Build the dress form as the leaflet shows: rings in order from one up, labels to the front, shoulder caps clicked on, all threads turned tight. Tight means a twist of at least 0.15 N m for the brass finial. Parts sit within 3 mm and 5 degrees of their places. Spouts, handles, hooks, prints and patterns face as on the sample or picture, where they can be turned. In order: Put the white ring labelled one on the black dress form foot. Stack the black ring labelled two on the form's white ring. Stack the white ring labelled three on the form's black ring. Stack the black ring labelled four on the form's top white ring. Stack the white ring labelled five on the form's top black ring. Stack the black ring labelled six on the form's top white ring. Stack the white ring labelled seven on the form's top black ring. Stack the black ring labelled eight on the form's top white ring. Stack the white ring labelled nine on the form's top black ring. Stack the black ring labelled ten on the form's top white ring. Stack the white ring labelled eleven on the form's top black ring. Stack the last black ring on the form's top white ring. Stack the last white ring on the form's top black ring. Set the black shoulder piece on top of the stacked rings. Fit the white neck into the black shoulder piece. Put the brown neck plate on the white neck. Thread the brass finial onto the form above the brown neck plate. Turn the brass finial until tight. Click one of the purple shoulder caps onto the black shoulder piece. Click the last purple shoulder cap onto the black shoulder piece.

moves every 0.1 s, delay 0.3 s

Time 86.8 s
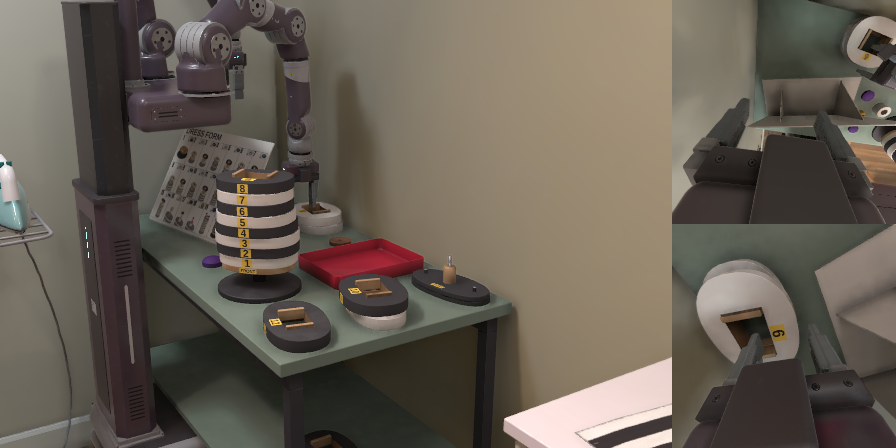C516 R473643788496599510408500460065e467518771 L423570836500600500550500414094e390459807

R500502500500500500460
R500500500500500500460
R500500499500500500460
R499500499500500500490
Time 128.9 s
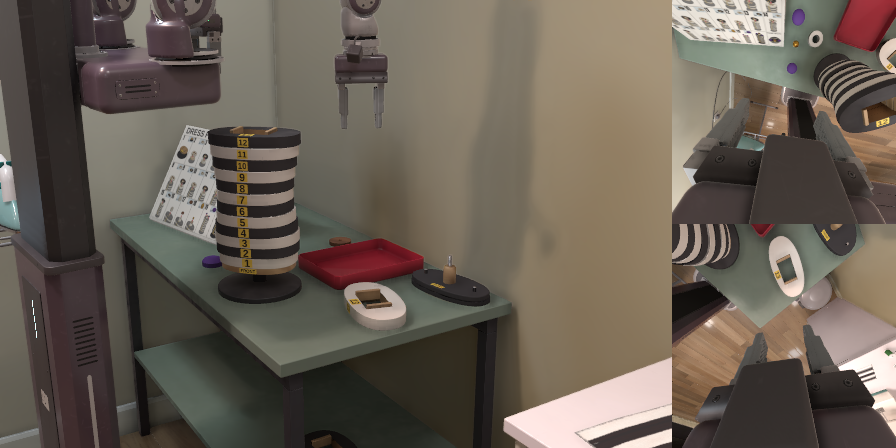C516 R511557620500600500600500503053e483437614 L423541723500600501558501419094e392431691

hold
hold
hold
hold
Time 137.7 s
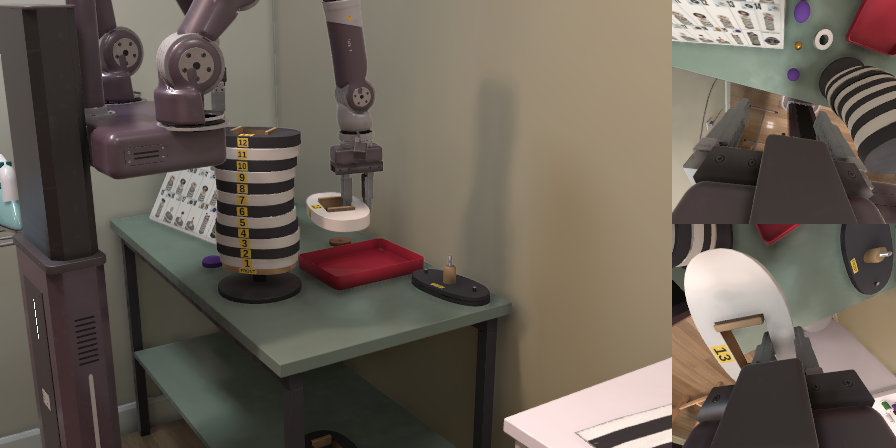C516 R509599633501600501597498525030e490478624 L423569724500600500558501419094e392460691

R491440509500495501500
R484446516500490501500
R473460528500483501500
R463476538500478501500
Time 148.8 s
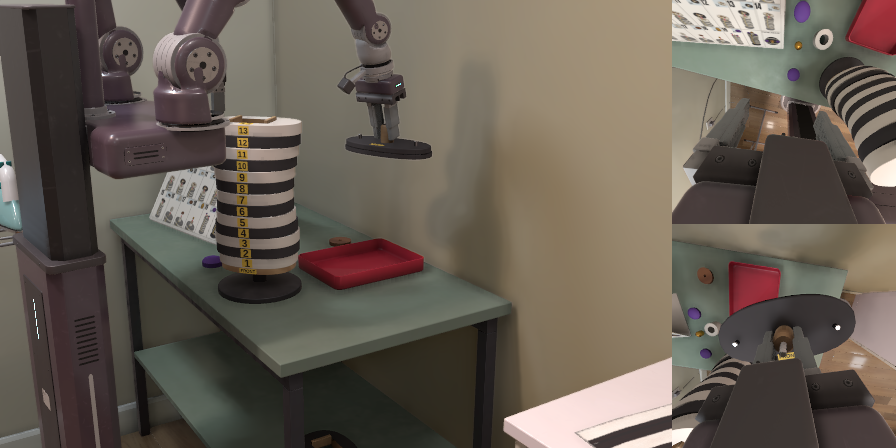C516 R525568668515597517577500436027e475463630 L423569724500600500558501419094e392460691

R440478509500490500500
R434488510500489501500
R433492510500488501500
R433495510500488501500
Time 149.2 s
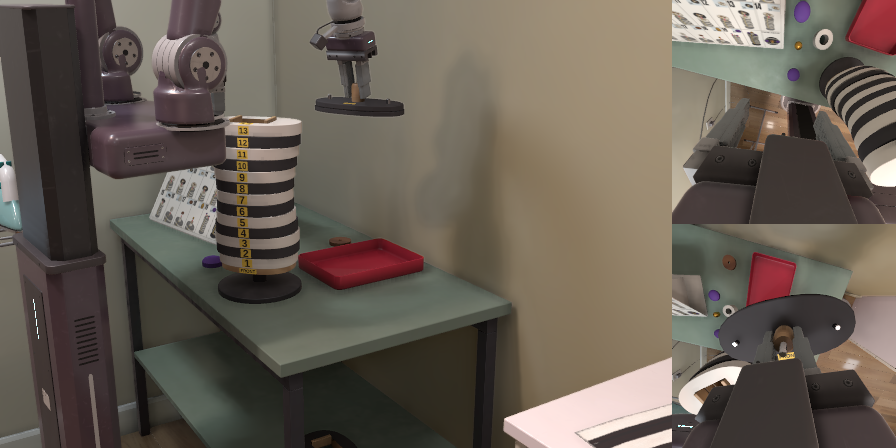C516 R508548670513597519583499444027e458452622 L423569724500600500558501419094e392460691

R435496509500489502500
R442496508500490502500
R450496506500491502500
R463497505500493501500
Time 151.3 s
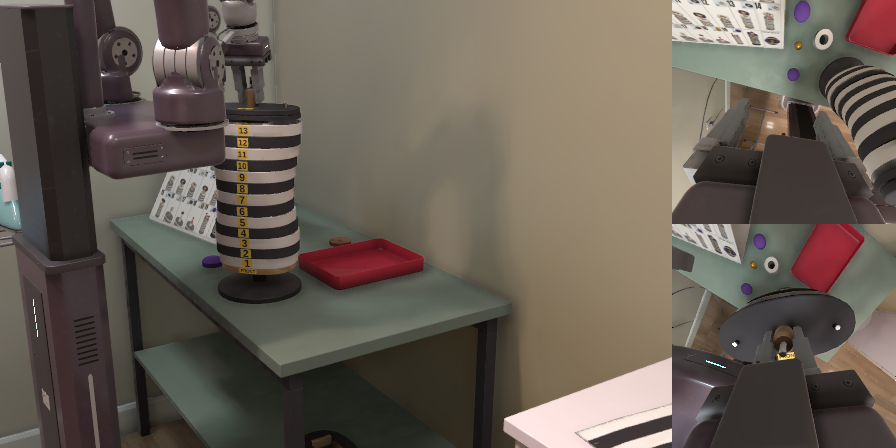C516 R455552669506597522596500472027e437447609 L423569723500600500558500419094e392460691

hold
hold
R500500500500500500518
hold
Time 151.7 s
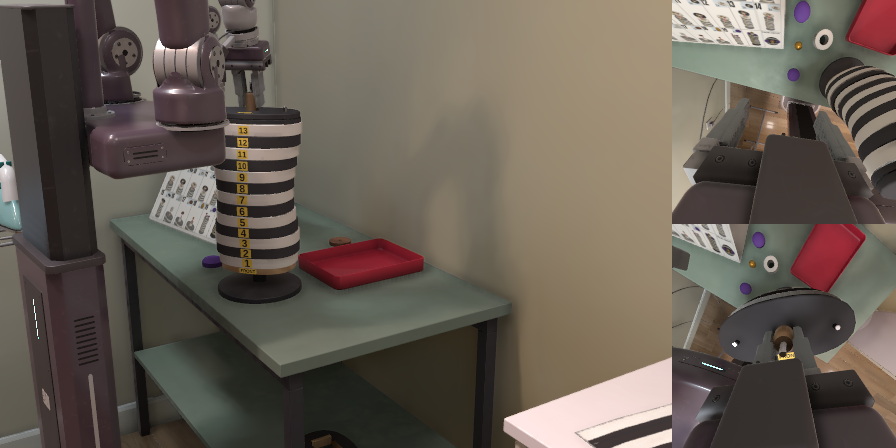C516 R455554669507597522596500472027e438448610 L423569724500600500558500419094e392460691

hold
hold
hold
R500499499
R500498499 L500501499
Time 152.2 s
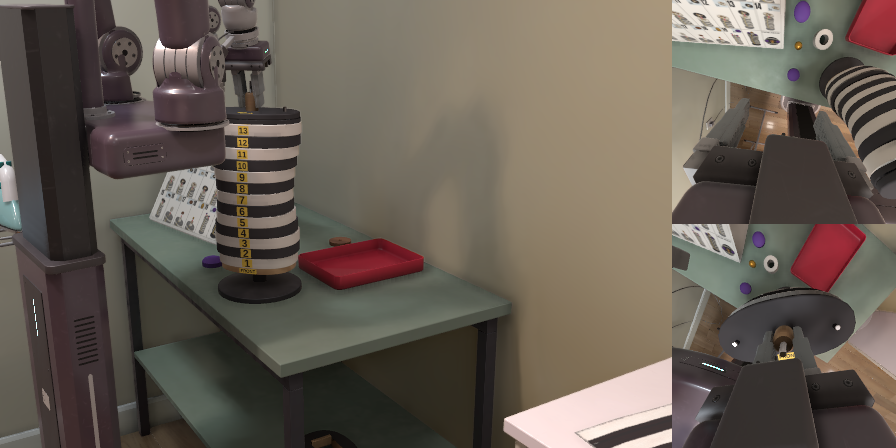C516 R455554669506597522596500472027e438448611 L423569724500600500558500419094e392460691

R500491499e500501499 L504507499500503500500e509499508
R500483500 L509516498501508499484
R500475499 L516529497501514498500
R502470498 L522541496501518497500
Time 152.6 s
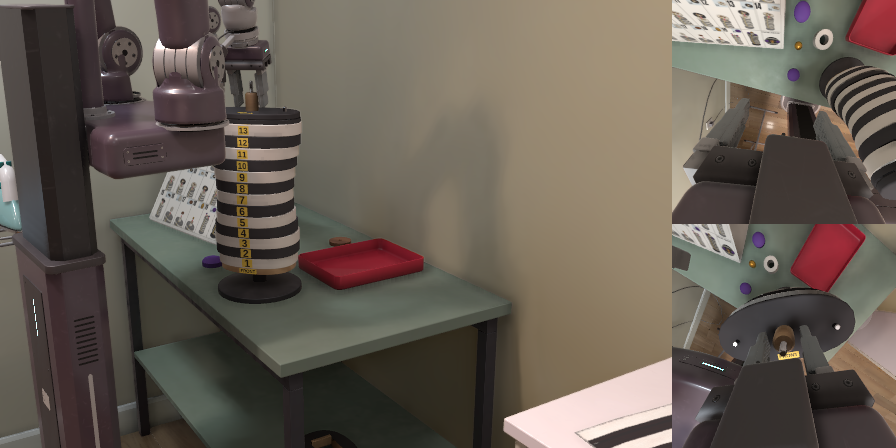C516 R455553669507597522596500472045e438448610 L423570723500600500558500419094e392460691

R509469491498500501500 L526549496501522496500
R519474482496500501500 L528552495502524495500
R530487470493500502500e496501491 L529554495501525495500e542539522
R539501461491500502500e498500502 L530555494501525495500
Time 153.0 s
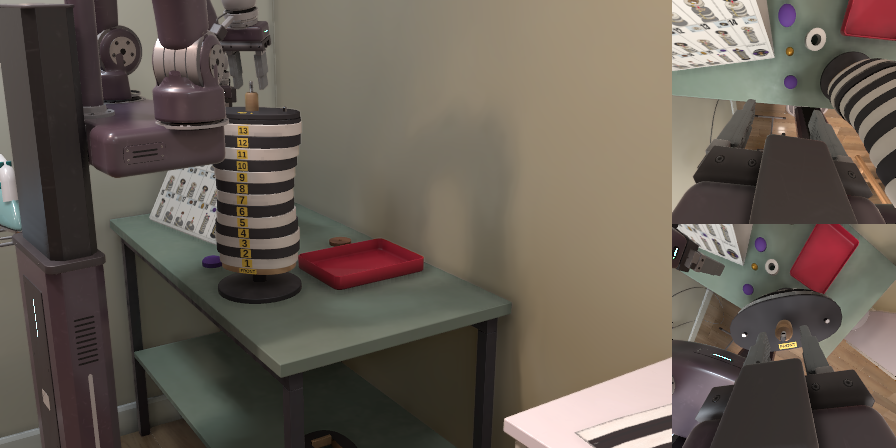C516 R455542668507597522596500472045e436446603 L430584723502600501540500408078e402465698

R542509458491500503500e503499510 L530555495501525494500
R541510458491501502500e509499513 L529554494500525494500
R535508462491501501500e511500514 L528552494499525495500
R529507468492500501500e514500512 L528550494499524495500
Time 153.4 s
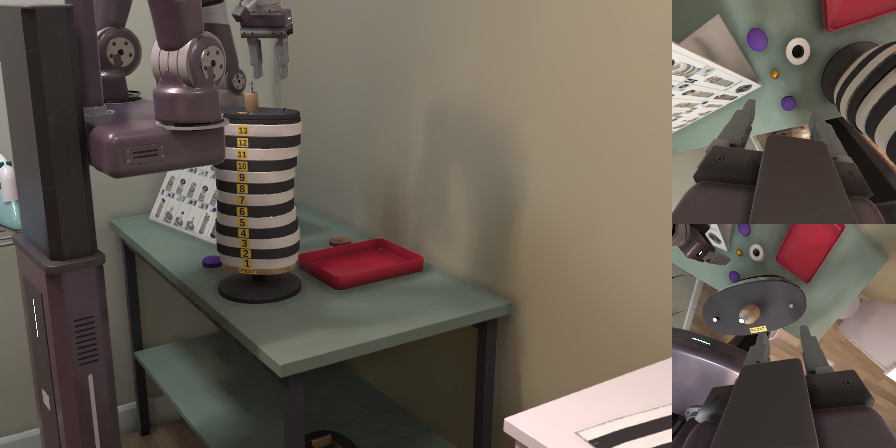C516 R468538656503599513596500472045e433446599 L442607721508600500505500400078e418482707

R522506477494500501500 L525545494499521495500
R514504485 L521538495499518495500
R506502492 L515527497500513496500
R501500496 L509517498500509497500
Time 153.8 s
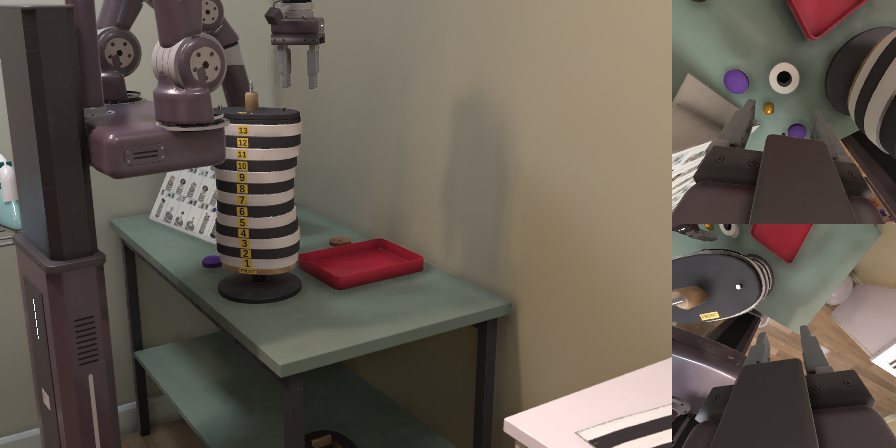C516 R482542642500600503596501472045e437446604 L454630719512599495470499405078e424506707

R499499498499500500500 L505507499
R499499499499500500500
hold
L500500500
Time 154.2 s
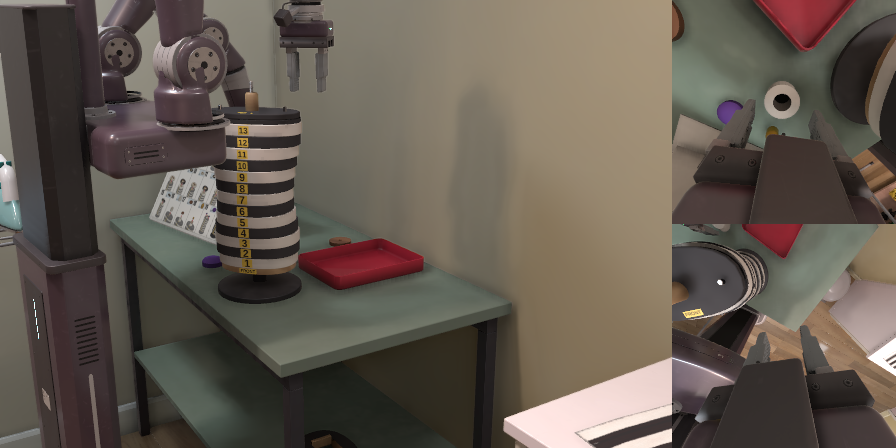C516 R485543639500600501596500472045e439446605 L460640717515599492454500411078e426520707

hold
hold
L500505499
L501512499
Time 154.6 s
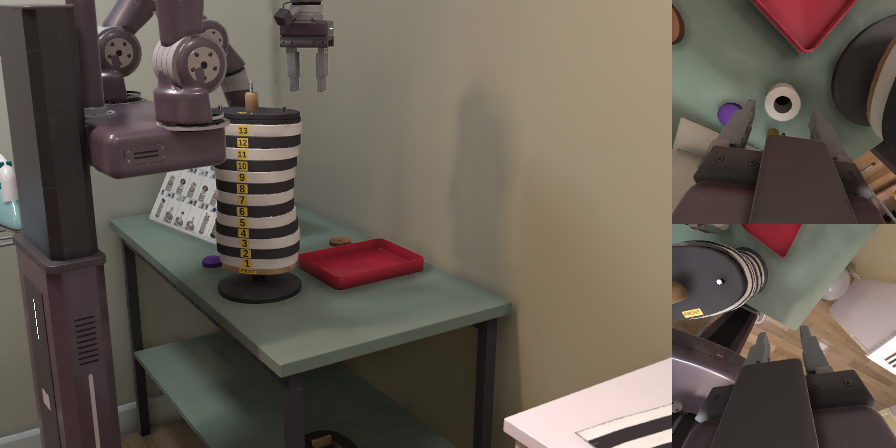C516 R485543639500600500596500472045e440446606 L460641717515598492454500411078e426521706

L501520500
L501523500
L500520500
L500514500
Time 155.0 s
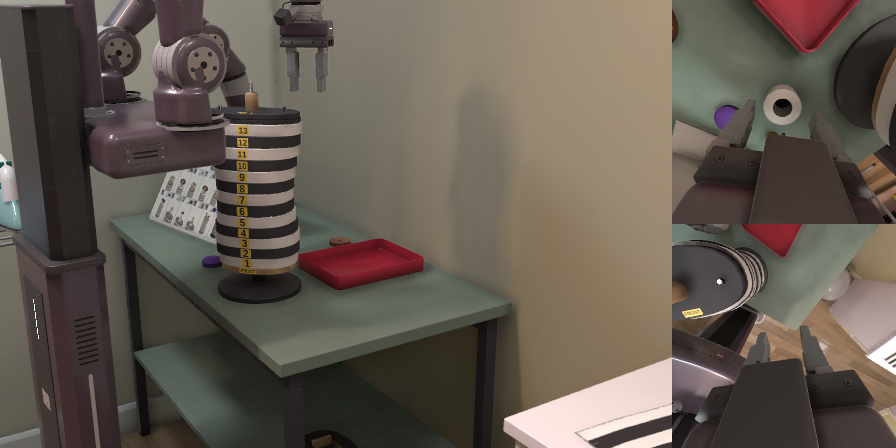C516 R485543639500600500596500472045e440446606 L461644717515598492454500411078e426524707

L499507499
L500502499500500500460
L500500500500500500460
L499500500500500500460
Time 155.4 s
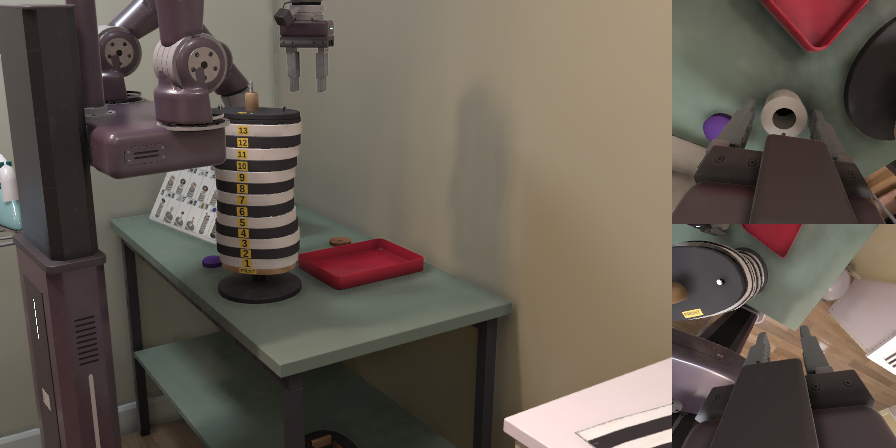C516 R485543639500600500596500472045e440446606 L461652718515598492454500411078e427532707

L499500500500500500490
L499498500500500500490
L499491500500500500490
L499480499
L500465499
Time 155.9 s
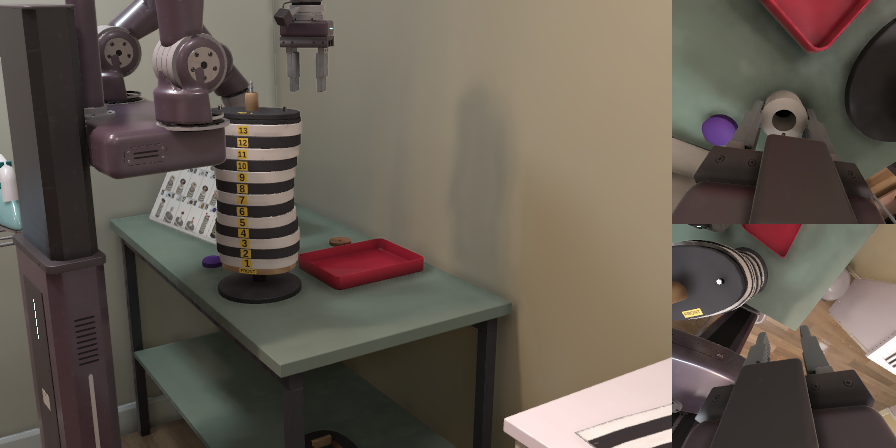C516 R485543639500600500596500472045e440446606 L461653717515598492454500411057e427533707

L499452498
L499442498500500500500
L499438498
L499437497
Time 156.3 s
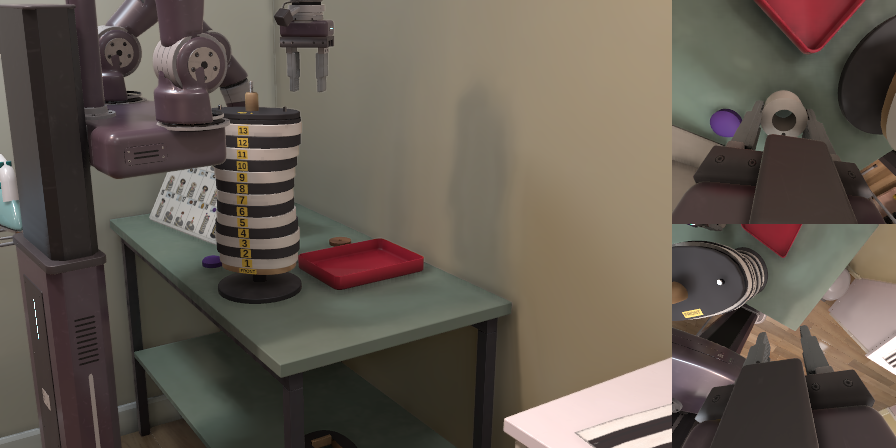C516 R485543639500600500596500472045e440446606 L461645717515598492454500411057e426525707

L499437498
L499437498
L499437498
L499436498
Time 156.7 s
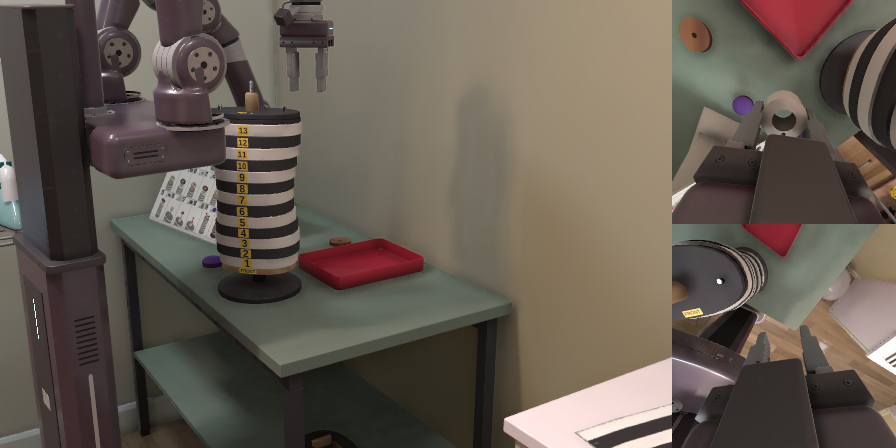C516 R485543639500600500596500472045e440446606 L461620717516598493454501411057e422503704

Re500501500 L499436498e481458488
Re499501500 L500436497500501501500e484455490
Re499501498 L500436496e486454490
Re498501499 L499436493e485456489
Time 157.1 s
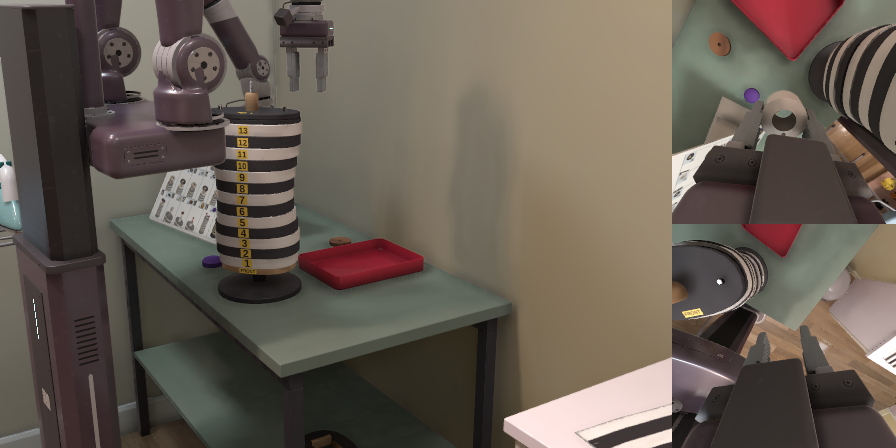C516 R485543639500600500596500472045e440446606 L461593716516598492454501411057e413483698

Re499502499 L498438489e483460487
Re499502500 L497441480499501501500e480464484
Re499502500 L496446470499502501500e477468481
Re499502500 L494454459499503501500e476473480
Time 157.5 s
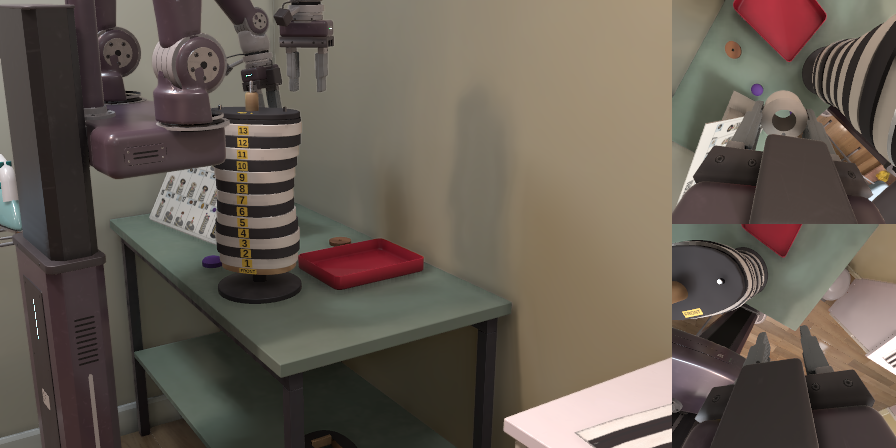C516 R485543639500600500596500472045e439446605 L461567714516598493454501411057e406465693

L493461450499503500500
L493468446499503500500
L493473445499503501500
L493481450
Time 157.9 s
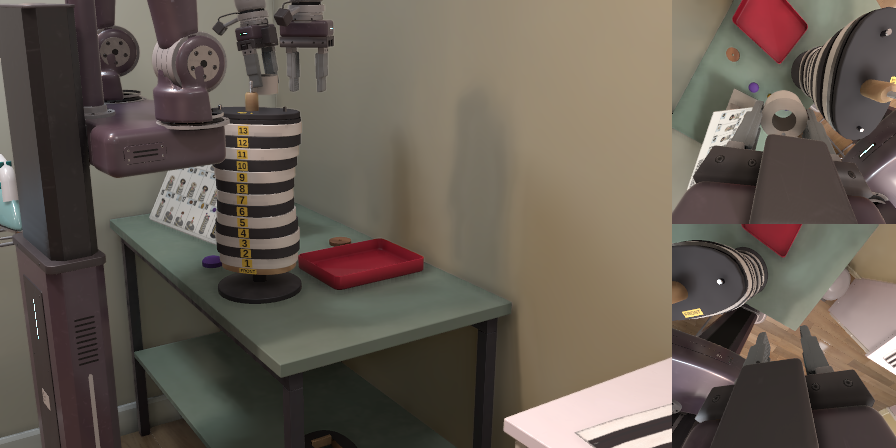C516 R485543639500600500596500472045e439447605 L459545703515599492452501412057e396451686

L494488456499502500500
L495494467499502500500
L497497478
L499499489
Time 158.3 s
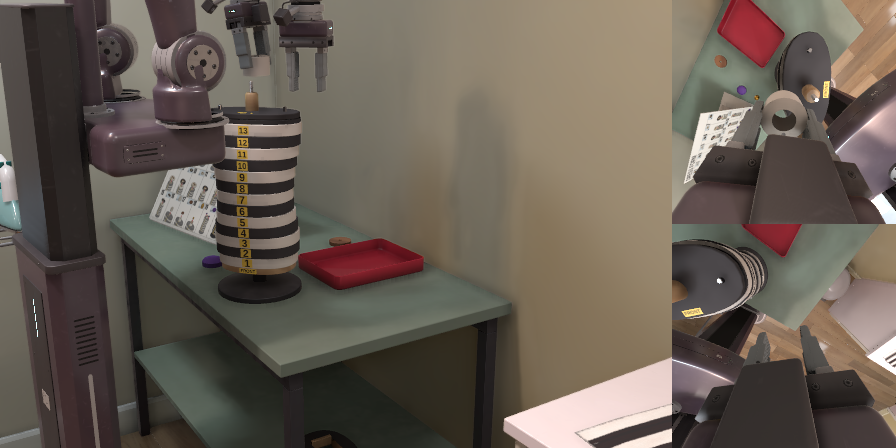C516 R485542639500600500596500472045e439447605 L457534681515599492449501414057e386448680

L500499496
hold
hold
hold
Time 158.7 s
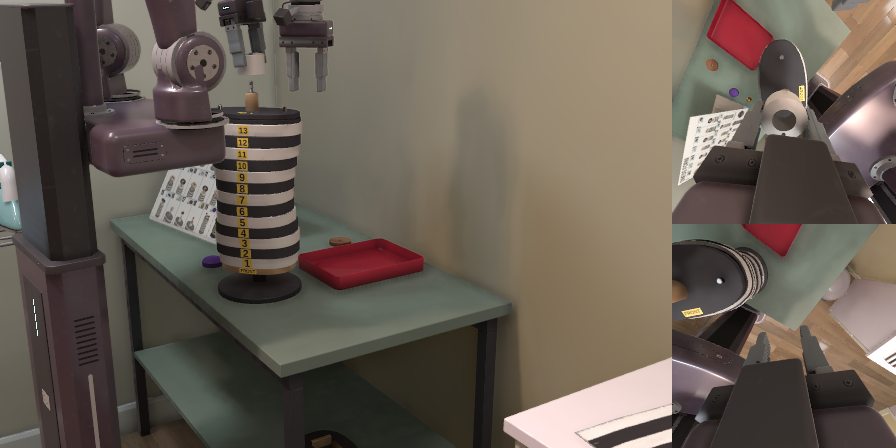C516 R485542639500600500596500472045e439447605 L455532671515599491447500415057e385448679

hold
L499507499
L499514498
Re500501500 L499517498e510497499
L499515499e509497499
L499508499e505498500
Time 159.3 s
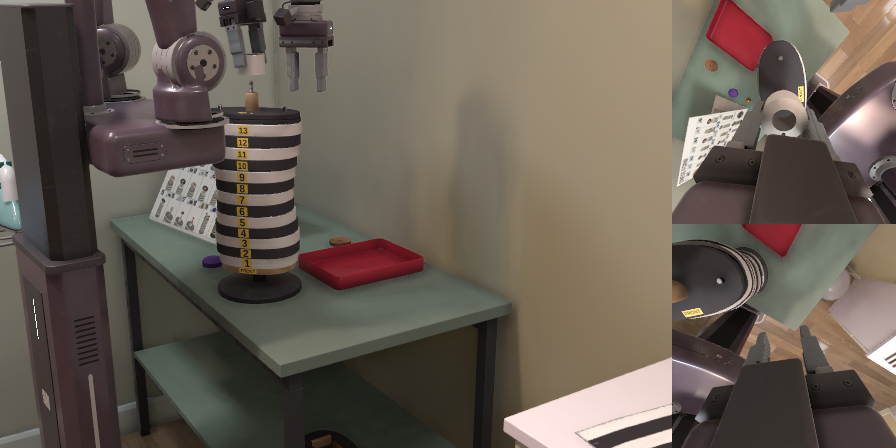C516 R485542639500600500596500472045e439447605 L456533670515599491447500415057e385448679

L499502500e501500500
Le500500500
hold
hold
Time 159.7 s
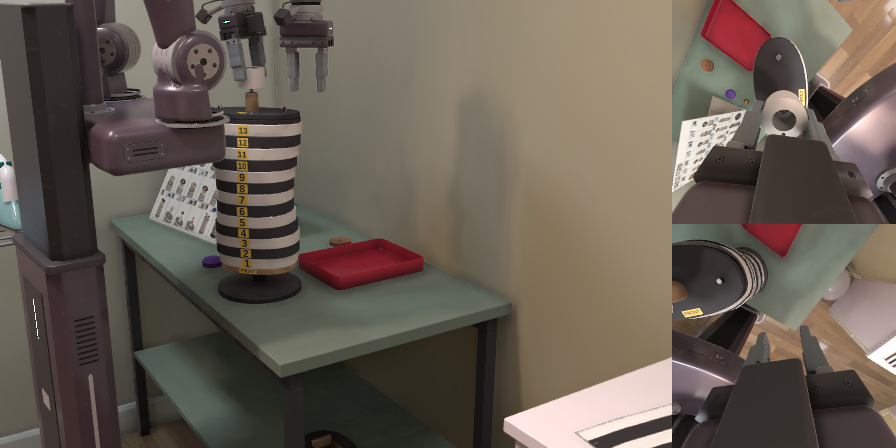C516 R485543639500600500596500472045e439447605 L455539670514599491447500415057e388447679

hold
hold
L501499500
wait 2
L499500500
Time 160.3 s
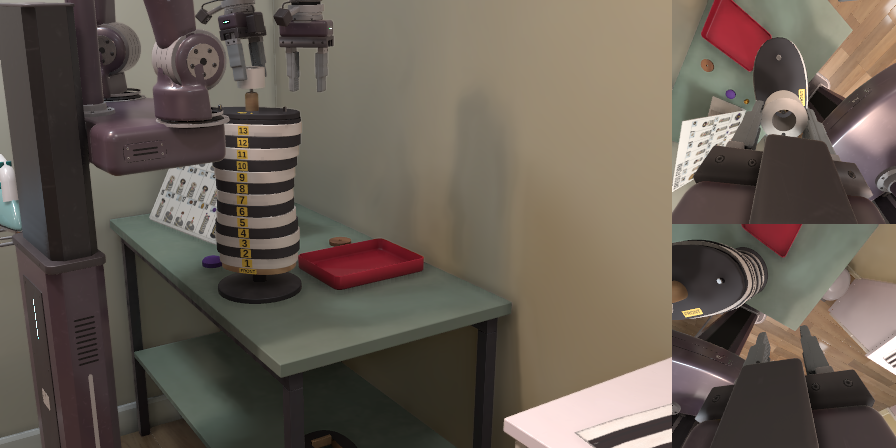C516 R485543639500600500596500472045e439447605 L455539670515599491447500415057e388447679

hold
Re497506498 L499502500e498506500
L499506500e501507500
L499510500e504503500
L499513500e509499499
Re501499501 L499516500e512498499
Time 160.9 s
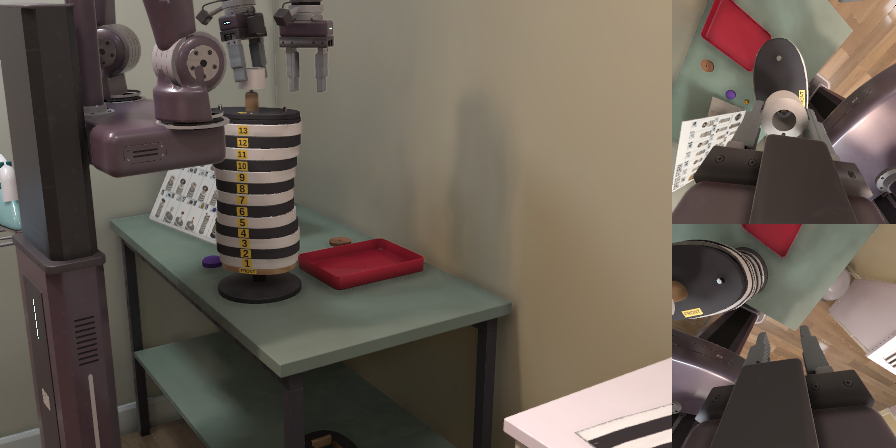C516 R485543639500600500596500472045e439448605 L456540670515599491447500415057e388448679

Re500501500 L499516500e512499499
L500515500
L499514500
L499511500
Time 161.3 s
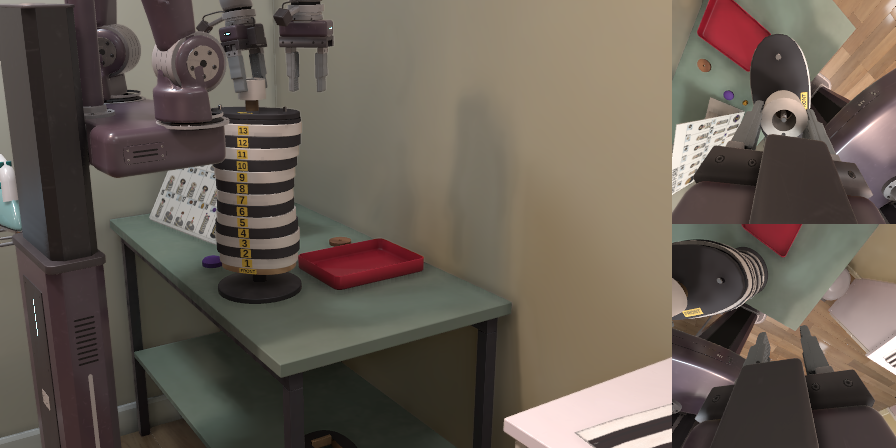C516 R485543639500600500596500472045e438448605 L456546670514599491447500415057e391448678

L499506500
hold
hold
L500500501500500500518
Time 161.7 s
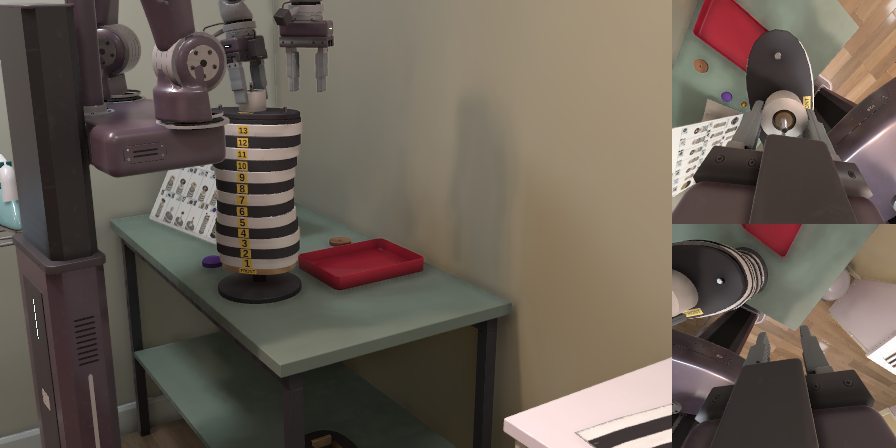C516 R485542639500600500596500472045e438449605 L456552670515599491447500415057e396449678

hold
L499500500
hold
R500500499 L499498500
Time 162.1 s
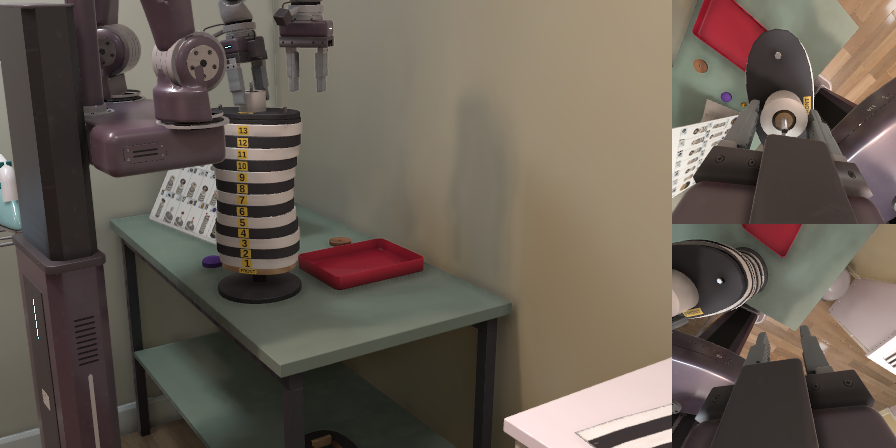C516 R485543639500600500596500472045e438449605 L456552670515598491447500415075e396449678

R503502493 L500491500
R508505485 L500481501
R515510474 L503469506500498500500
R520513465 L508463513500495500503
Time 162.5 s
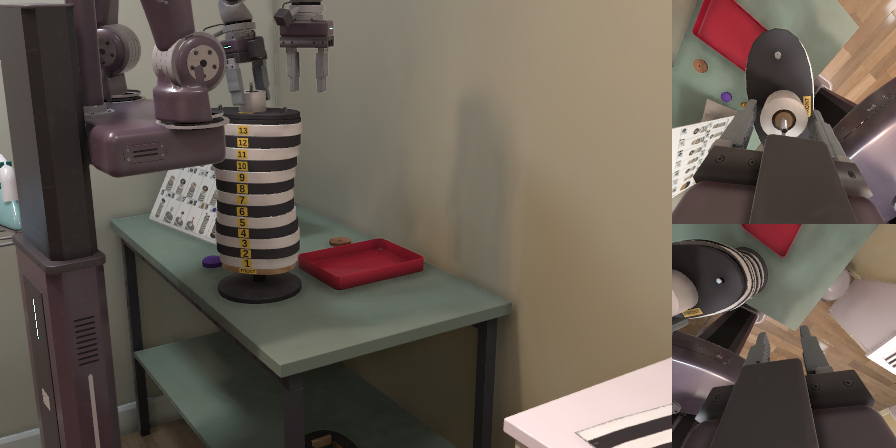C516 R486543639500600500596500472045e438449605 L455551670515598491447500415075e396449678

R521514462 L518476528500489500500
R519513465499500499500 L527494543500483500500
R515510474 L531511552500479501500
R511506483 L531521553501479501500
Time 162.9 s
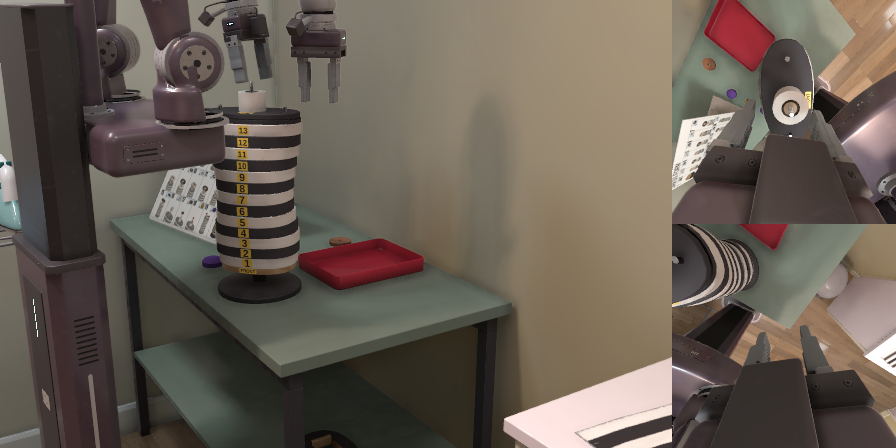C516 R492547627499600501596501472045e441449605 L458539673516598491452500413077e390447679

R505502492 L528529550501480500500
R501500497 L526535546501482499500
L522542541501484499500
L520547537501485499500
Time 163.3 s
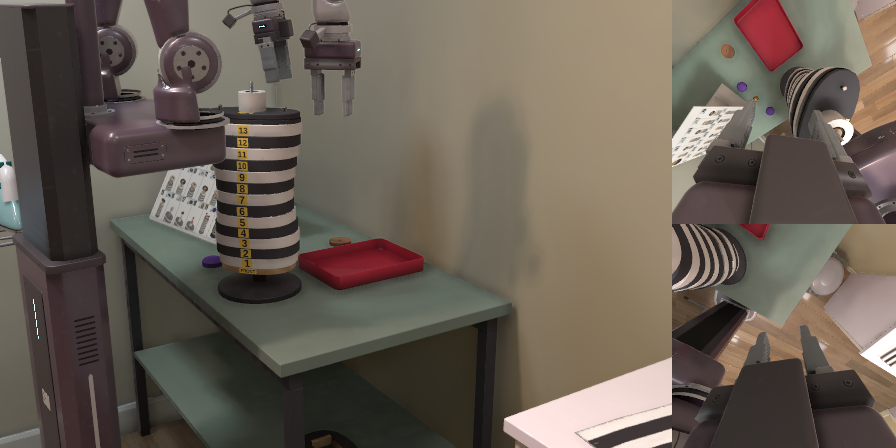C516 R498551617500600501596501472045e446450605 L470544694516599495478499402078e402450683

L519549534501486499500
L518551533501486499500
L518551533501487499500
L518551533501487499500
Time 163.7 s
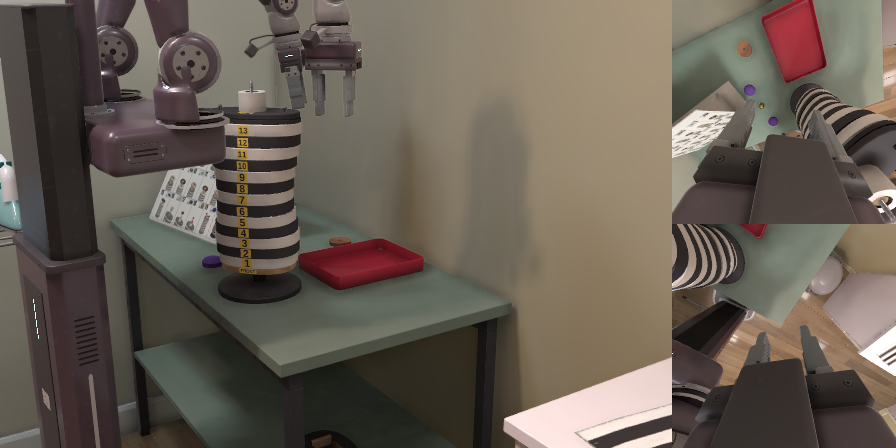C516 R498551617500600500596500472045e446450605 L480562711517599499501499400078e419459692

L518551532501487499500
L517551532501486499500
L517551532501486499500
L518551532501487499500
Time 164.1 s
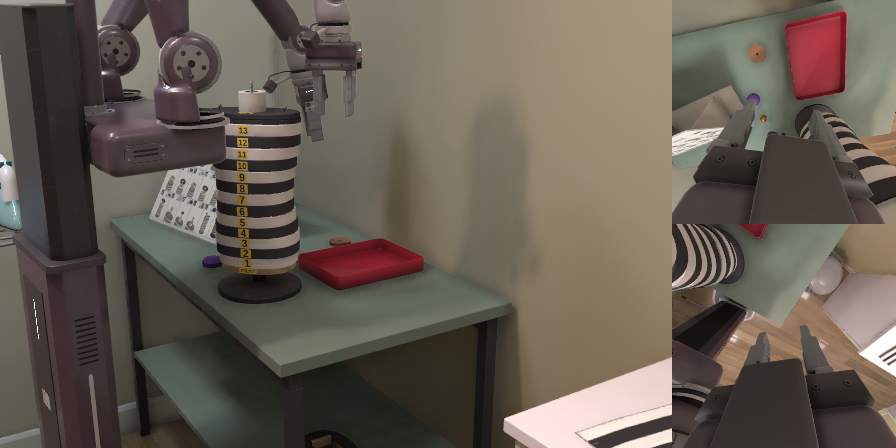C516 R498551617500600500596500472045e446450605 L488583725516599502519499402078e434474702

L518551532501487499500
L517550532501487499500
L514544528501489499500
L512537523501491499500
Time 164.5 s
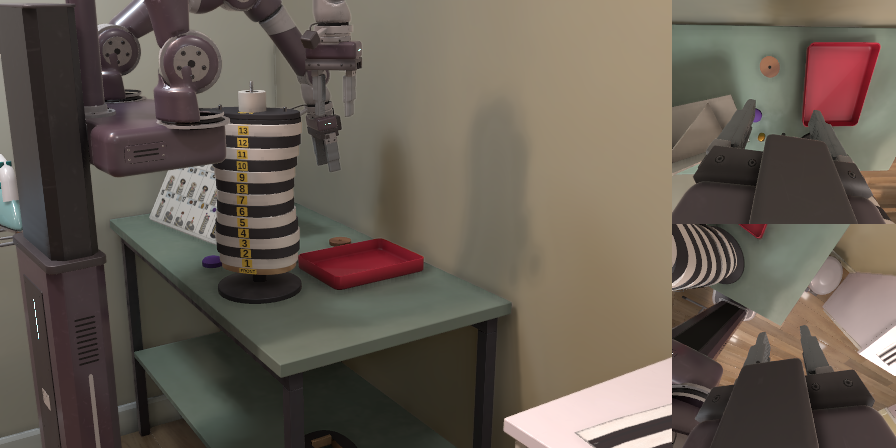C516 R498551617500600500596500472045e446450605 L496604738515599505537499407078e444494711

L509526516501493499500
L505517511501495499500
L502508506
L500503502
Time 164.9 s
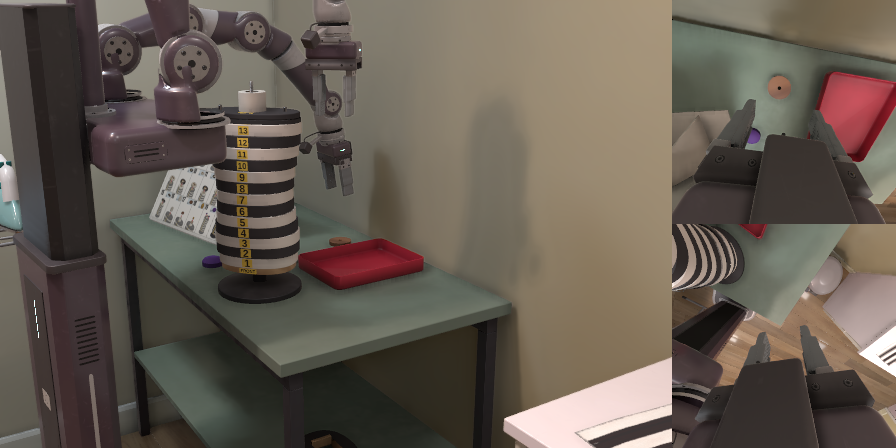C516 R498551617500600500596500472045e446450605 L502621749514599508551500414078e448517718

hold
hold
hold
hold
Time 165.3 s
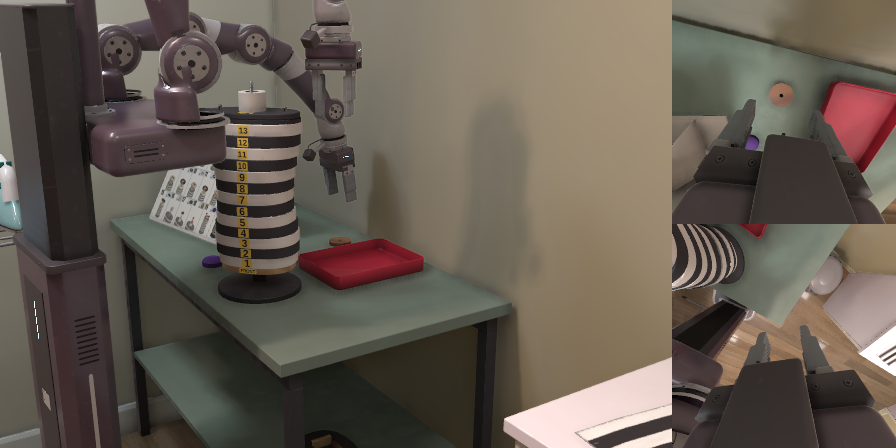C516 R498551617500600500596500472045e446450605 L504625751515599509553500415078e448525719

hold
L498499499
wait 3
R499501500 L499501500
R499507500e501508500 L499507500e500510500
R499516500e500517500 L499516500e500518500
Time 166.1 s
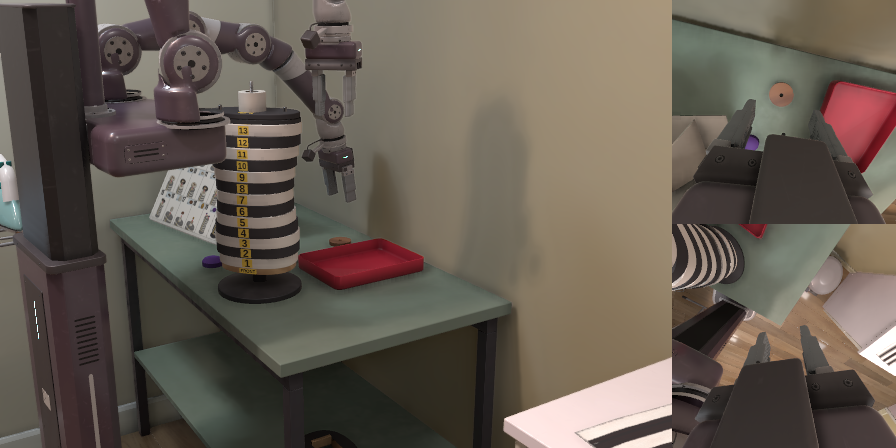C516 R498551617500600500596500472045e446450605 L503625751515598509553500415078e448524718

R499523499e501523500 L499523499e500524500
R499526499e503523501 L499526500e500528500
R499524500e503522501 L499524500e500526500
R498522500e501522500 L499521500e500523500
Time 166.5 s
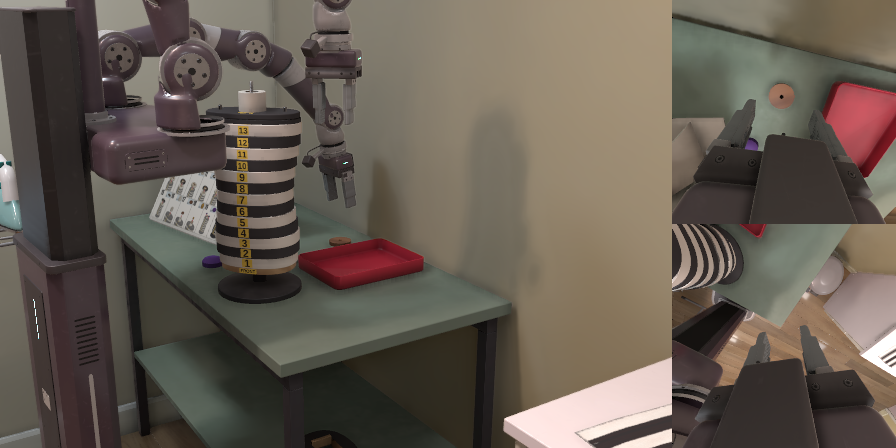C516 R498556617500600500596500472045e446454605 L503630751515598509553500415078e448528718

R498520500e500522500 L500519499e501521500
R498518499e498521500 L499517499e501520500
R499511500e497518499 L499512500e500514500
hold
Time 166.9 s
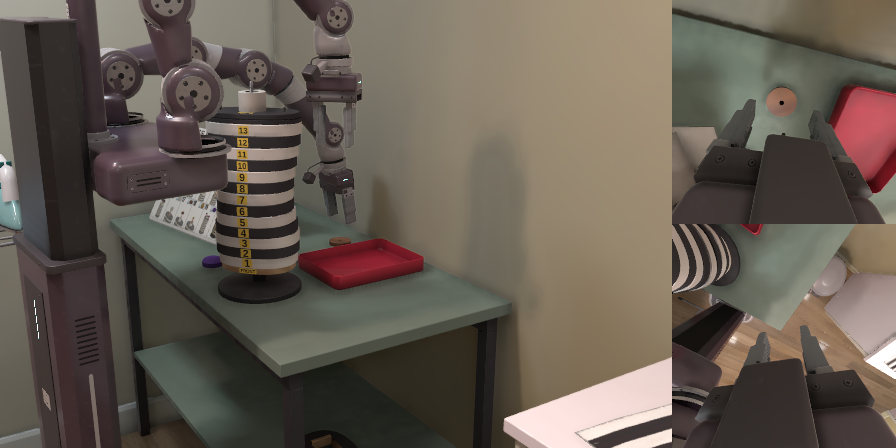C516 R498567617500600500596500472045e447463605 L503640751515599509553500415078e448539719

hold
hold
hold
R499500499
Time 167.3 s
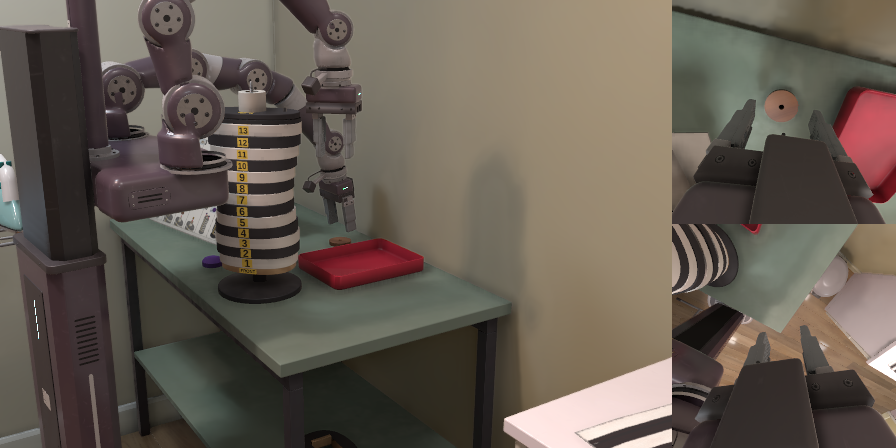C516 R498571617500600500596500472045e445470605 L503644751515598509553500415078e448544719

L499501500
L498506500500499500500
L497513500
L498519500
L498520500
